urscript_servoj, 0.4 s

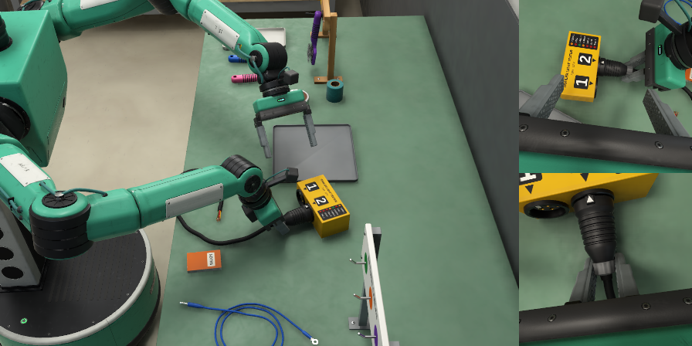R joints 110 53 -120 92 -87 52 20, 705 -346 19, 40 13 -91, 31 -95 0, 23. L joints 110 -8 -116 50 -33 42 -34, 736 -238 159, 20 -67 -71, -96 -29 0, 99. Torso joints 462. Camera 654 -1264 1075, 1 72 -70, 100 -4 -3
servoj([1.9192, 0.9283, -2.1013, 1.6139, -1.5260, 0.9059, 0.3569]) # right
rq_move(202) # right
servoj([1.9151, -0.1315, -2.0195, 0.8751, -0.5827, 0.7378, -0.5932]) # left
rq_move(26) # left
set_torso([0.462])

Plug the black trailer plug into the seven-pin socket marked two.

servoj([1.8252, 0.8066, -2.0320, 1.3113, -1.3585, 0.9140, 0.0531]) # right
rq_move(255) # right
servoj([1.9213, -0.1288, -2.0159, 0.8758, -0.5820, 0.7441, -0.5919]) # left
